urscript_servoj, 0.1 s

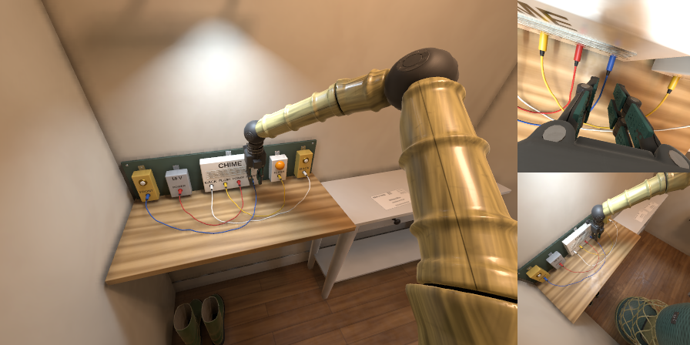R joints 124 27 38 91 -60 -56 43, 846 -189 105, 10 0 -100, -1 -100 0, 28. Torso joints 641. Camera 136 -22 638, 80 -21 -57, -25 -97 0
servoj([2.1619, 0.4767, 0.6676, 1.5870, -1.0500, -0.9713, 0.7507])
rq_move(192)
set_torso([0.641])

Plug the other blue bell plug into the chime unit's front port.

servoj([2.2423, 0.5083, 0.6636, 1.6804, -1.0478, -0.9931, 0.7873])
rq_move(121)
